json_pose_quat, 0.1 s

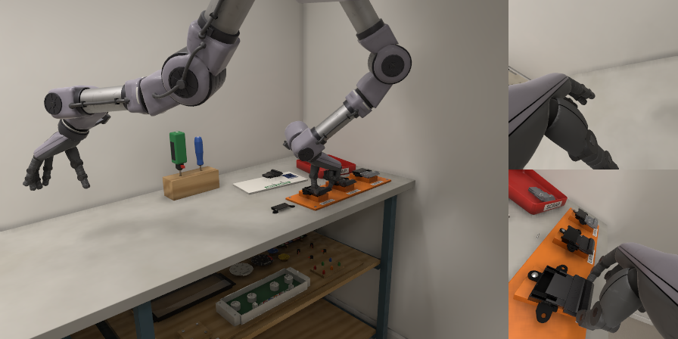R 4 -416 855, -3 -7 -100, -78 -62 7, 30, tips 15 14 124, 23 73 126, 5 45 63, -12 43 55, -28 40 51. L 623 5 996, 0 0 -100, -100 0 0, 96, tips 15 12 123, 26 -105 124, 5 -106 125, -16 -106 122, -40 -102 103. Base. Camera -12 842 1298, 18 -94 -29, -98 -18 -3
{"right": {"position": [0.004, -0.416, 0.855], "rotation": [0.038, 0.901, -0.432, 0.004], "gripper": 0.030, "thumb": [0.015, 0.014, 0.124], "index": [0.023, 0.073, 0.126], "middle": [0.005, 0.045, 0.063], "ring": [-0.012, 0.043, 0.055], "little": [-0.028, 0.040, 0.051]}, "left": {"position": [0.623, 0.005, 0.996], "rotation": [0.000, 0.707, -0.707, 0.000], "gripper": 0.096, "thumb": [0.015, 0.012, 0.123], "index": [0.026, -0.105, 0.124], "middle": [0.005, -0.106, 0.125], "ring": [-0.016, -0.106, 0.122], "little": [-0.040, -0.102, 0.103]}, "base": [0.000, 0.000, 0.000]}

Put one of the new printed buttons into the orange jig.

{"right": {"position": [0.003, -0.418, 0.854], "rotation": [0.009, 0.901, -0.433, 0.001], "gripper": 0.015, "thumb": [0.016, 0.029, 0.122], "index": [0.022, 0.058, 0.122], "ring": [-0.012, 0.044, 0.055], "little": [-0.027, 0.040, 0.051]}}
